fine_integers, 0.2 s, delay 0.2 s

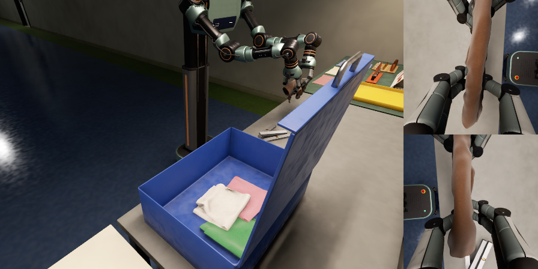R 645 -58 993, 11 38 -92, 99 -2 11, 0, tips 0 -9 143, 12 2 144, -12 2 144. L 645 47 995, 11 -39 -91, -99 -2 -11, 0, tips 0 12 142, 12 0 145, -12 1 144. Base. Camera 1066 -1258 1458, -56 63 -54, 75 67 0
64497,-5769,99349,-20472,-20455,-5269,0,0,-890,14296,1151,212,14401,-1151,164,14412,64500,4719,99475,20406,-20456,5354,0,0,1244,14250,1151,35,14488,-1151,142,14392,0,0,0

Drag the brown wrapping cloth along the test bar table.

64550,-5794,99324,-20469,-20455,-5269,0,0,1004,13263,1151,-1167,13629,-1151,-1316,13688,64554,4747,99546,20397,-20453,5354,0,0,-601,13347,1151,1669,13560,-1152,1632,13575,-1315,-1147,-14
